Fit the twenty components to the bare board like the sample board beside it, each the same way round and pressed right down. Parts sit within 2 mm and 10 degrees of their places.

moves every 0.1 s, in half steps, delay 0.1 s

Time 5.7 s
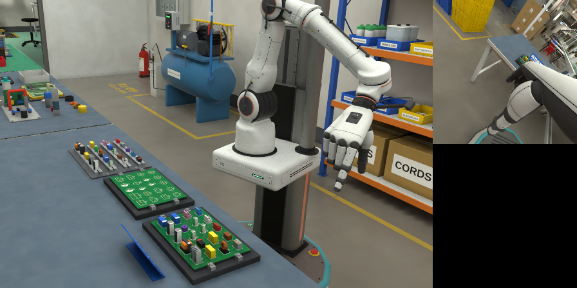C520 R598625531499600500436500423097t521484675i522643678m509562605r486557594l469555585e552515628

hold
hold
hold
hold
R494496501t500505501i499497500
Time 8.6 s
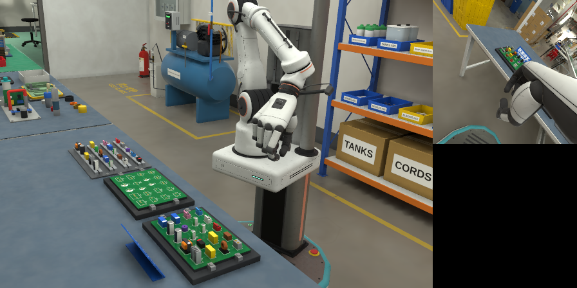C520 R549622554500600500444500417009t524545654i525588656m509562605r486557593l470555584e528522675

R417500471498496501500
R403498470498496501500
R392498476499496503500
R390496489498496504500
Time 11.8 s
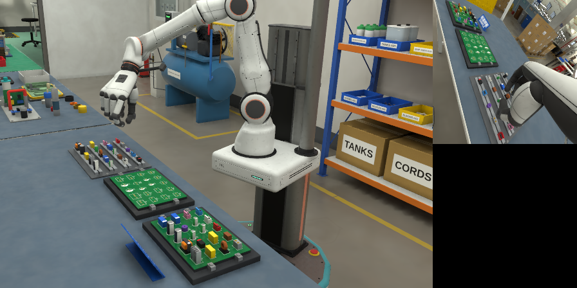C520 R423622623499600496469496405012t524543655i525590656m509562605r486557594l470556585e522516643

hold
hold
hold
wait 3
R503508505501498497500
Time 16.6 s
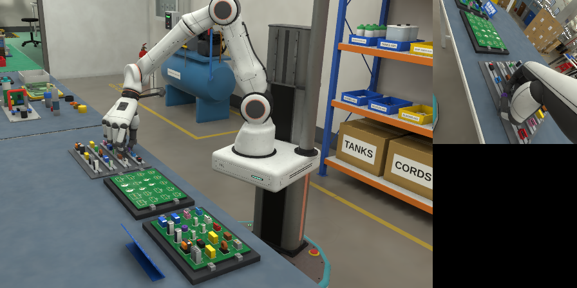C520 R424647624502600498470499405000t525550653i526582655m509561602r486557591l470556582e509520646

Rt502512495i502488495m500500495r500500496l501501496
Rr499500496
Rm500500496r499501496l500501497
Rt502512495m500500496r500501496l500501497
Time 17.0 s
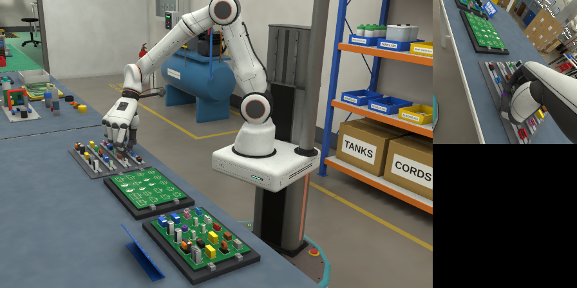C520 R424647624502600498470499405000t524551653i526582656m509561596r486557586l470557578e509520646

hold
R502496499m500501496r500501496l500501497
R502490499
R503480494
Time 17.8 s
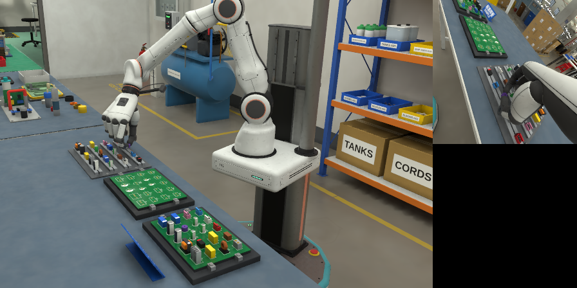C520 R426641619502600498470499405001t524551653i526582656m509564589r486560580l469559572e515518643

R529496405
R531498397
R530498395
R530498395
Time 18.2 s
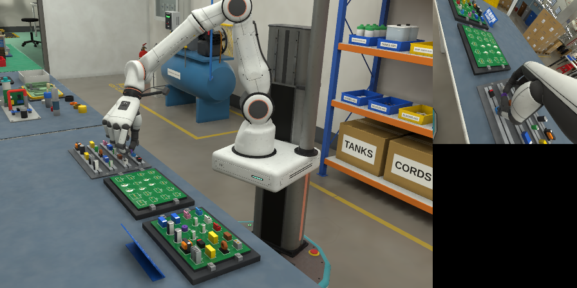C520 R432641599502600499470500405001t524551653i526582656m509564589r486560579l469559572e520516638

R530498395
R530496395
R531498397
R531498400496500500500
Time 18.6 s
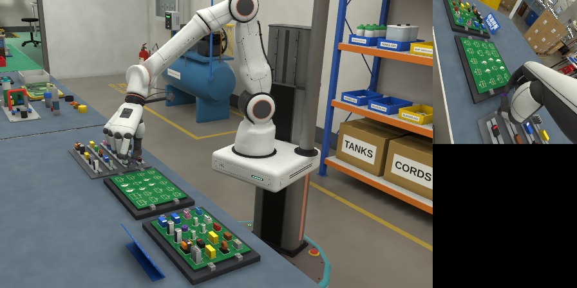C520 R438640576502600500470500405001t524551653i526582656m509564589r486560579l469559572e523516634

R528498404
R524500417
R518502439
R511502462
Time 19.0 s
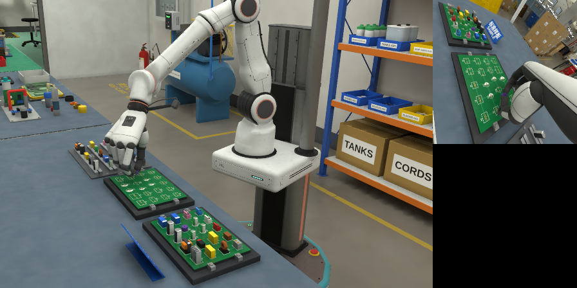C520 R444641557502600500470500405001t524551653i526582656m509564589r486560579l469559572e522517630

R504502482
R502504495
hold
R501500502
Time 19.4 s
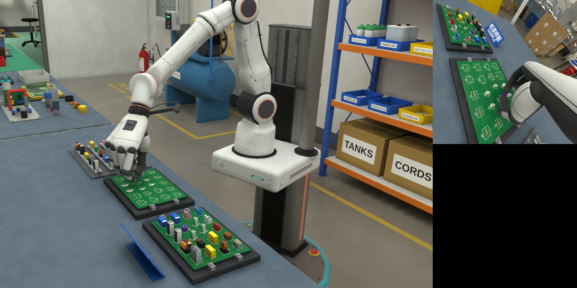C520 R445642553502600499470499405001t524551653i526581656m509564589r486560579l469559572e521517629

hold
hold
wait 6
R499498503
hold
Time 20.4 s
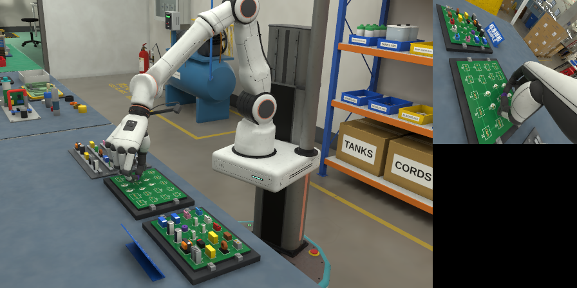C520 R445642553502600498470499405001t524551653i526582656m509564589r486560579l469559572e521517629

hold
hold
R499504503502502492500
R497508506505506485500
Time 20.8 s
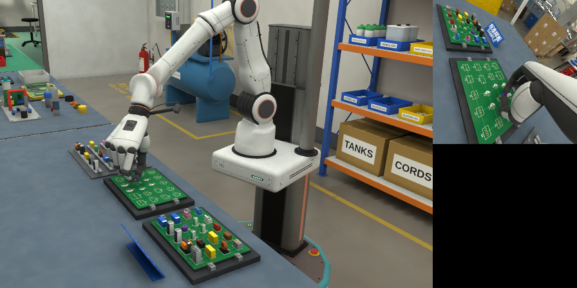C520 R445642554504600499469500405001t524551653i526581656m509564589r486560579l469559572e520517629

R496508505505506488500
R498504501t503512495r500501500
R503506501
R503506501
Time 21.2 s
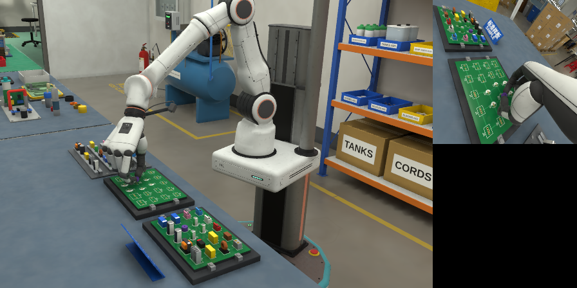C520 R444644554509600501467504406001t525551653i526582656m509564589r486560579l469559572e518518628

R501506502
R501506502
hold
hold
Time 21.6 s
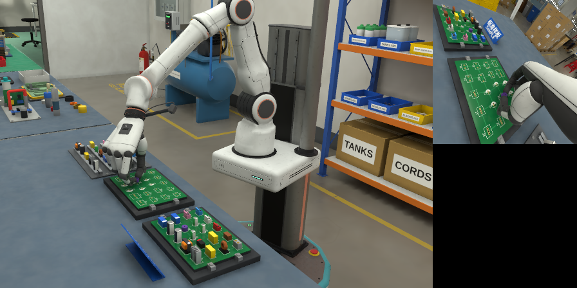C520 R444644554509600501467504406001t526551653i526582656m509564589r486561580l469559572e517518627

hold
R503506501
R504508500
R504512502
R504514502
hold
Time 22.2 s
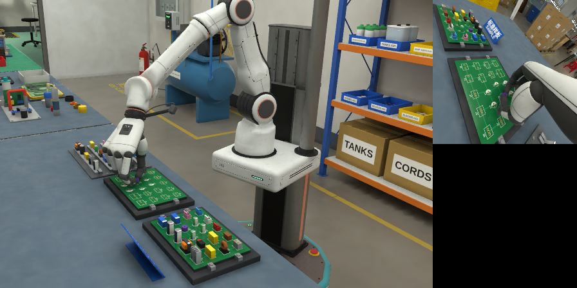C520 R444645554509600501467503406001t526551653i526582656m509564589r486561580l469559572e517518627

hold
R502514503
R502516503
R502518503
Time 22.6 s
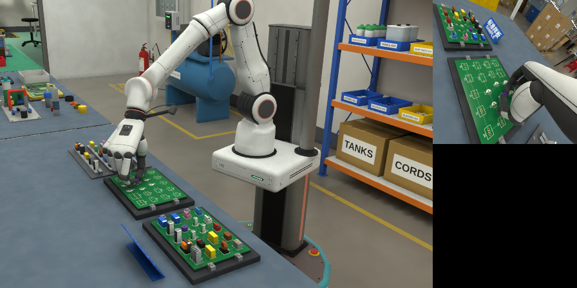C520 R444646554509600500467503406001t526551653i526582656m509564589r486561580l469559572e517518627

R503516505
hold
hold
R504508502t501506498i501494497
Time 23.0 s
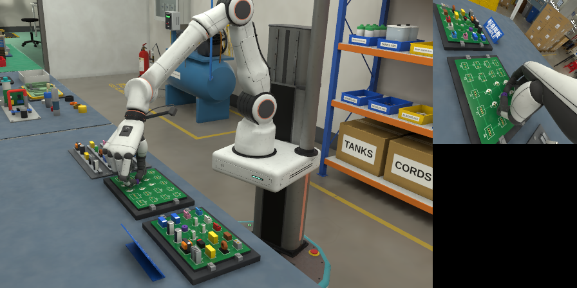C520 R444646554509600500467503406001t526551653i526582655m509564589r486561580l469559572e517518627

R504500500t500500501i500499500
R504498500t500499500i500501500
Rt500498500i500502500
R503498501499500503500t500498499i500502500
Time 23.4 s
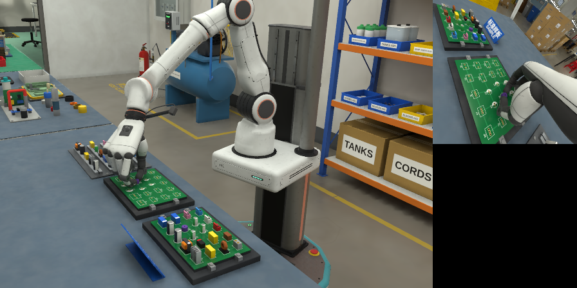C520 R445645554509600501467504406003t526549654i526583656m509564589r486561580l469559572e517518627

R503492501500500504500t501498500i500502500
R503476501500500509500t500495500i499506500m500499506r500500504l501498505
R504460500501500511500t499496501m500499508r500498505
R504444500i499504501m500499508r500497510l501497508
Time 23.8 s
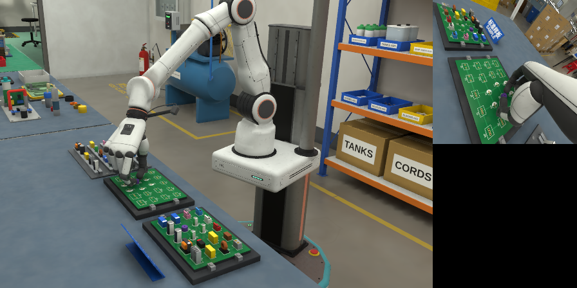C520 R445642554504600501467502406009t526545653i526587656m509563592r486560582l469558574e522517629

R503438501m500500508l500499505
R501444502501498502500m500499508r500500505l500500504
R500454500r500500503l501500502
R500470500m500500503r500500503l501500502
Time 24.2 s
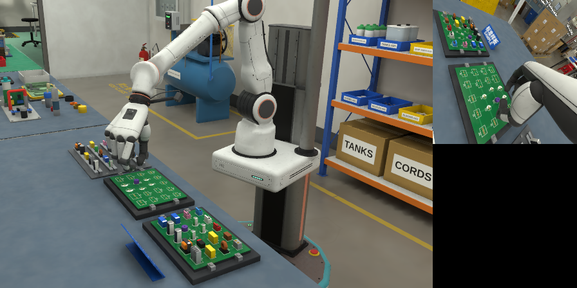C520 R445630554501600501467502406012t525543654i525590657m509562603r486558590l469557581e528515633

R498484501m500500502l501500502
Rr500499502l500500502
Rl500499502
hold
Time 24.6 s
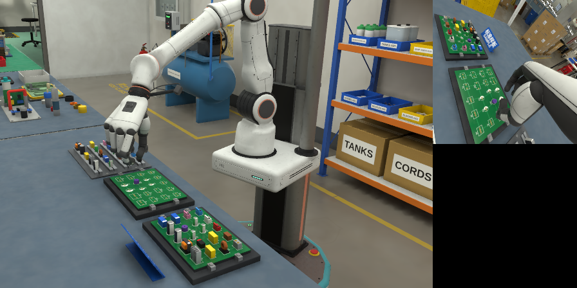C520 R445628554502600502467502406011t525543654i525590657m509562606r486557594l469556584e529515633

hold
Rt500499500i500501500
Rt500495506i498507508
Rt500480518i496524519
Rt498460522i496544520
Rt501453515i499544511
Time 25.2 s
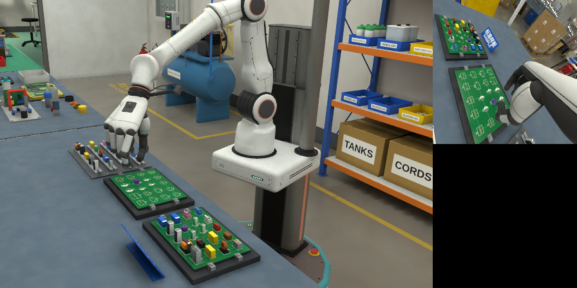C520 R445628554502600502467502406045t524523672i521616676m509562606r486557594l469555584e529515633

Rt499463504
Rt498481498i501514497
Rt497492498
hold
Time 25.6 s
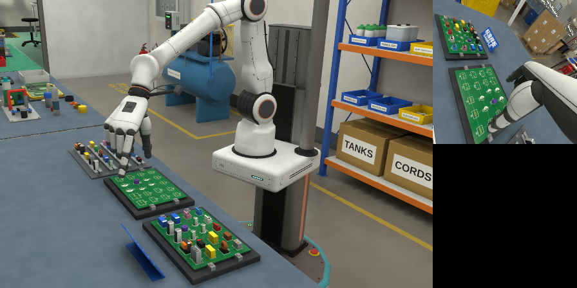C520 R445628554502600502467502406096t522486676i522645677m509562606r486557594l469555584e529515633

hold
R498498504500502500500t500508502i500496501
R492498509500504500500t500511502i500490501
R477498525500510500500t500512501i500489500
R461500541500516500500t500511500i500492499
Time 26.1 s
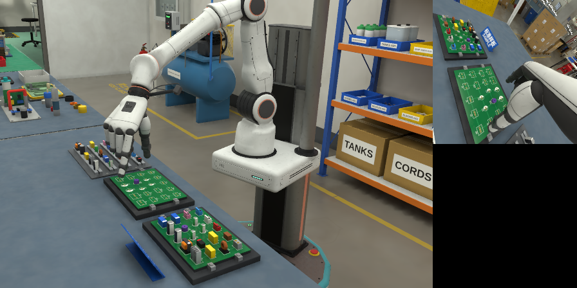C520 R443627555502600502465502406084t522494677i522636679m509562606r486557594l469555584e528515633

R442500560500524500500t499509499i499492499
R430500572500530500500t499510500i499489500
R424498577500532500500t500510500i500488500
R421498579501532502500t500511500i500488500
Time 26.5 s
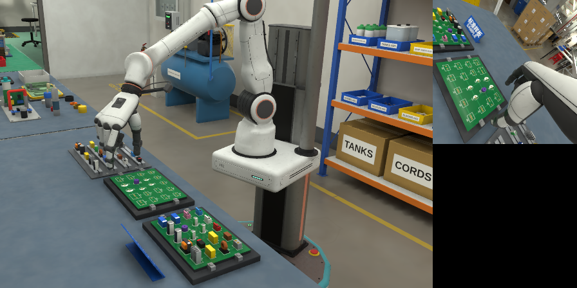C520 R430628568503600501448502415066t521506677i521624678m509562606r486557594l469555584e526516634

R423500578501530502500t500510500i500488500
R424500577503530501500t500509500i500488500
R421498579503532501500t500510500i500488500
R424500577502532503500t500509500i500488500
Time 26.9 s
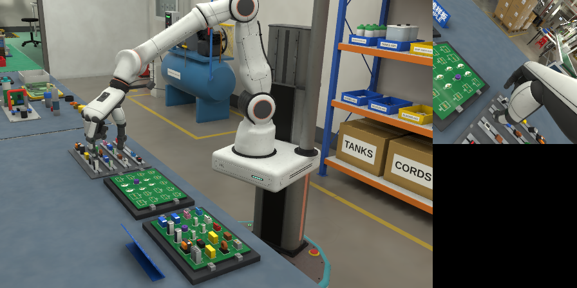C520 R413628584504600500430502429046t521518677i521609678m509562606r486557594l469555584e519517635

R426506576502532503500t500510500i500494500
R433512568504528502500t500510500i500496500
R445520557503524501500t500504499i500494499m500500499l501500500
R459522542501518502500t501516497i502480496m500500496r500501497l501501497
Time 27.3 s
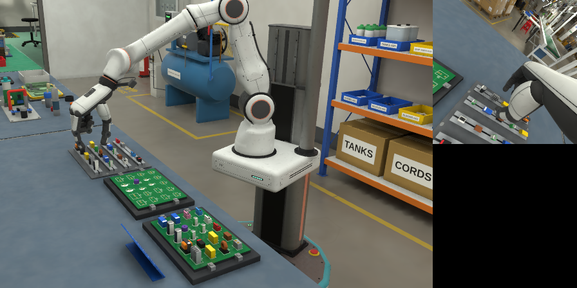C520 R397630600504600500416503446030t521530677i521601678m509562606r486557594l469555584e511519636

R478518522502510503500t500503500i500499500m500501500r500501500l501500500
R492514507t501513498i501491498m500500499r500500498l500500499
R500508500t500495501i499511502m500500503r500500502l500499502
hold
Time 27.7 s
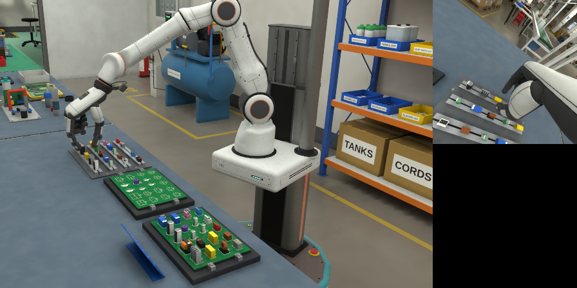C520 R393634604503600500412503452014t522541675i522590677m509562604r486557592l470556583e508520636

R502500499t499493501
hold
hold
hold
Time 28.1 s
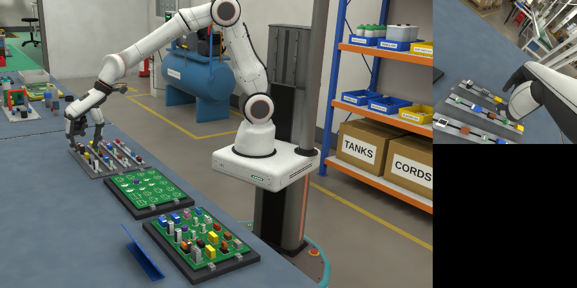C520 R393634604502600500412502452025t521534676i522599678m509562606r486557594l470555585e508520636

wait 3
R503498501
hold
hold
R502498499
hold
R502500499t500502501i500497500
R503512501t500504501i500495500
R503526501t500505500
R501530502t500506500i500495500
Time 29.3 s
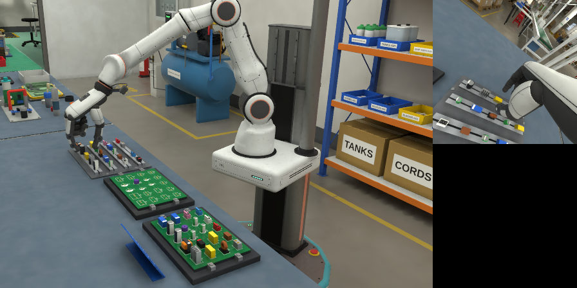C520 R393636604502600500412502452021t522537677i522596678m509562606r486557594l470555585e507521636

R500524500t500506500i500495500
R500512500i500495500
Rt500505500i500495500
R503498501t500505500i500494500
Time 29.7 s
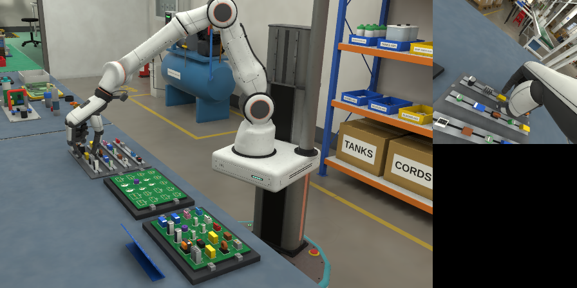C520 R393641604503600500412502452012t522543677i522590678m509562606r486557594l470555585e506521636

Rt500505500i500494500
Rt499505500i500494500
Rt500505500i501494500
Rt500505500i501494500
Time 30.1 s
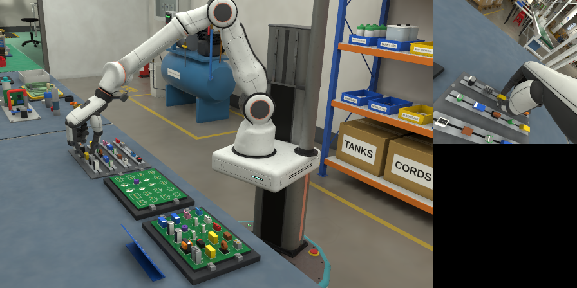C520 R393641604502600500412502452002t521549677i522583679m509562606r486557594l470555585e506521636

Rt500506500i501494500
R503500501t500506498i501493498m500500499r500500499l500500499
Rt501514495i502486495m500500496r500500496l501501497
Rt502521492i503480491m500499495l501501496
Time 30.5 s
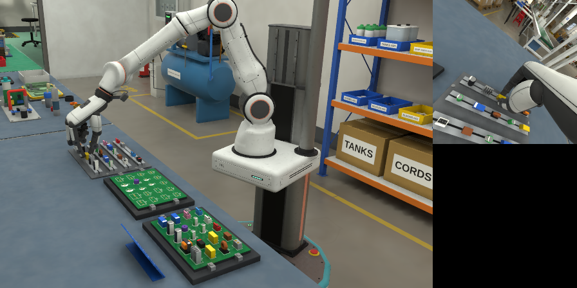C520 R393641604502600500412502452000t521551677i523580679m509562605r486557594l470555584e506521636

Rt502520493m500500495r500500496l501501496
R502496499t502521493i504479492m500500495r500500496l501501496
R502490499m500500495r500500496
R503478498m500500496r500501496l500501497
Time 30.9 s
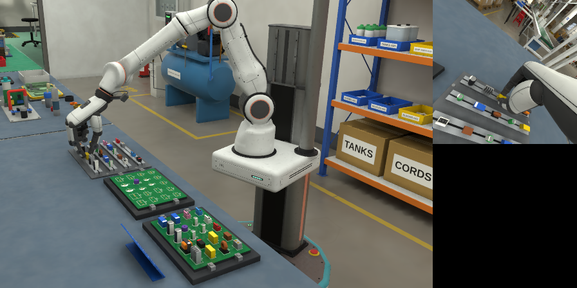C520 R393641604502600500412502452000t521553677i523580678m509562599r486557588l470557579e506521636

R505462497m500500496r499501496l500501497
R514454488m500500496r499501496l500501497
R525458472
R543472455m500501496r500501497l500501497
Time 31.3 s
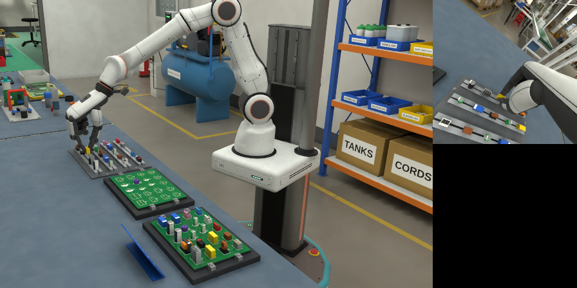C520 R395633602502600500412502452000t521553677i524580678m509562593r486558583l470558575e512519636

R557484438500500500500
R565494428
R569500424m500501498r500502498
R572500420
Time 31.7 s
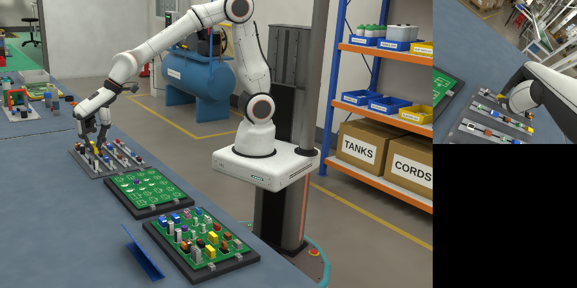C520 R407630588502600500412502452000t521553677i524580678m509563590r486559581l469559573e522516634

R570498421
R572498420499502498500
R573498422
R572498420
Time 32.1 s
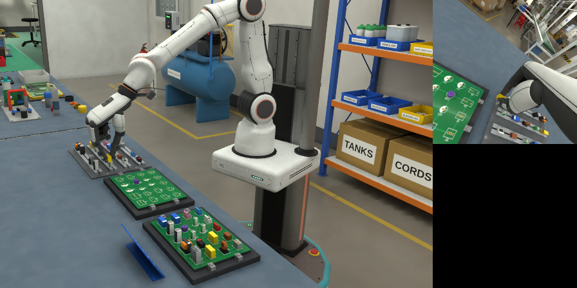C520 R423630571501600501412502453000t521553677i524580678m509564589r486560580l469559573e530515634

R570500421
R572500420
R570500421
R570498421
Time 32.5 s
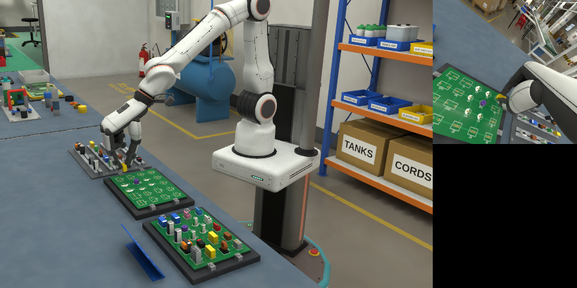C520 R438630554501600501412502453000t521553677i524580678m509564589r486560580l469559573e533515633

R569500424499502498500t503520493r499501499
R571502423
R565508428
R557514438
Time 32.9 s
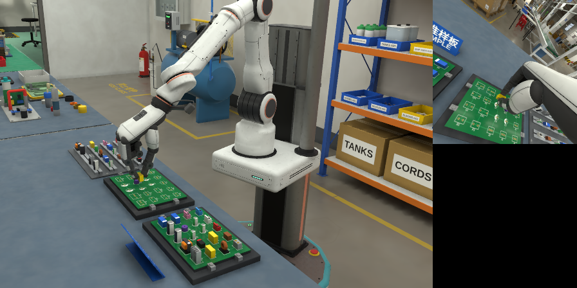C520 R453631537501600501411501454000t522553677i524580678m509564589r486561579l469559572e533515629

R544518452
R527518471
R513516486
R503510498
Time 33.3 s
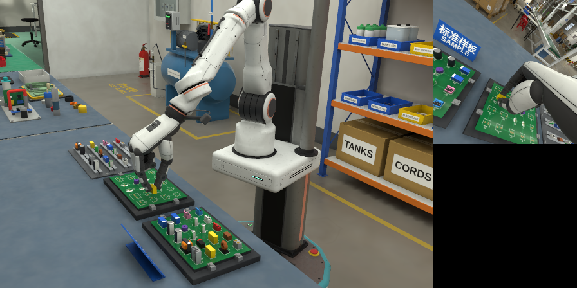C520 R462634528501600502411502454000t522553677i524580678m509564589r486561579l469559572e532516624

R501504502
R499502503
R499500503499500498500
hold
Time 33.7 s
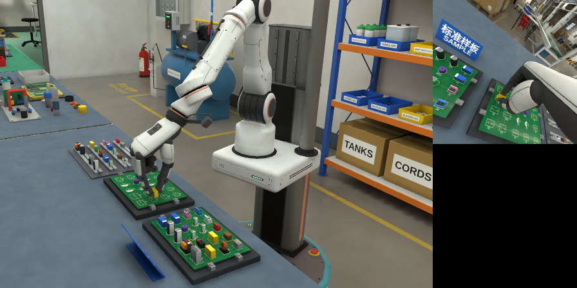C520 R462636528502600501411502454000t522553677i524580678m509564589r485561579l469559572e531516624

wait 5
R499500503
hold
R499498503t504520493
hold
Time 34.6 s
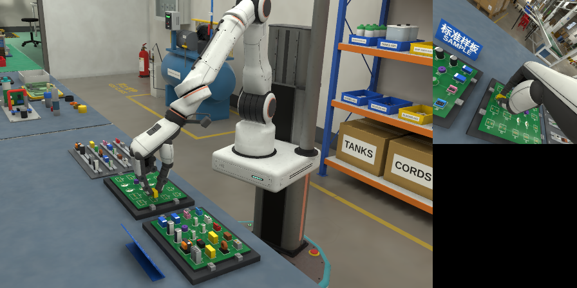C520 R462636528502600501411502454000t522553677i524580678m509564589r485561579l469559572e531516624

hold
R498502501500500504500
R498506501501500506500
R501508502
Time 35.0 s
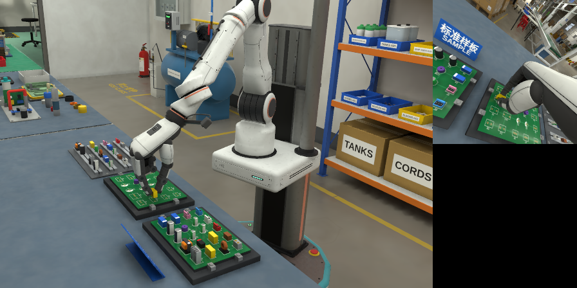C520 R461636528500600501411500454000t522553677i524580678m509564589r485561579l469559572e531516624

R501506502
R499504503
hold
R501502502
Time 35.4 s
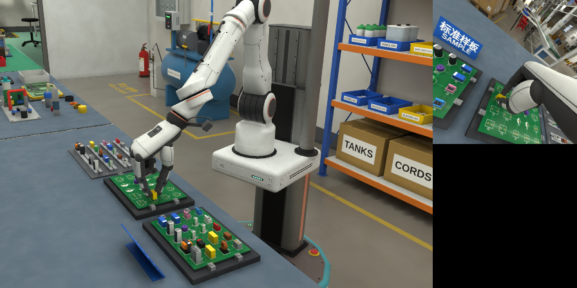C520 R461637528499600501411500453000t522553677i524580679m509564589r485561579l469559572e531516623

R501502502
hold
hold
R501504502
R502508503
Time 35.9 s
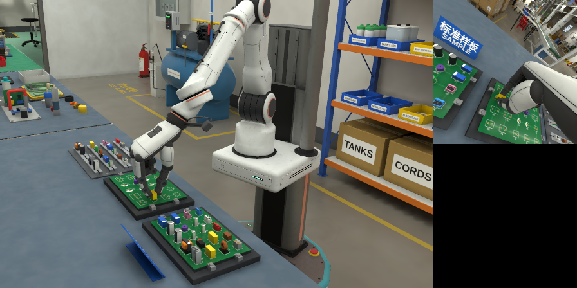C520 R461637528499600501411500453000t522553677i524580679m509564589r485561579l469559572e531516623

R502510503
R500512504
R500512504
hold
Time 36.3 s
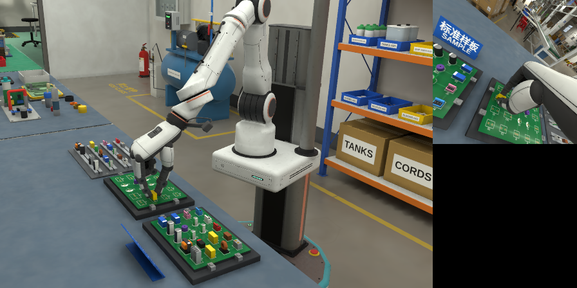C520 R461638528499600501412500453000t522553676i524580678m509564589r485561579l469559572e531516623

hold
R503516505t505530488i505468486m500500501r500500501
R501522506t506539483i507460480
R501524506t506540482i507459479r500501500
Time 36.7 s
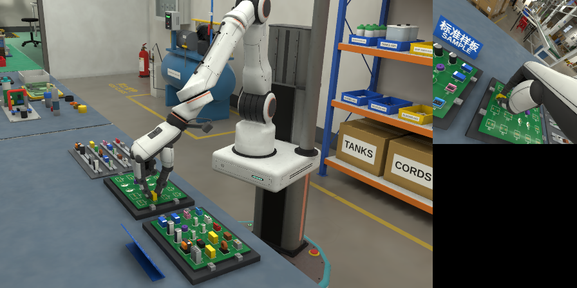C520 R461639528499600501412500453000t522554676i523580678m509564590r486561580l469559573e531516623

R502522508i508459479
R502524508t505540481m500500499
R502526508
hold
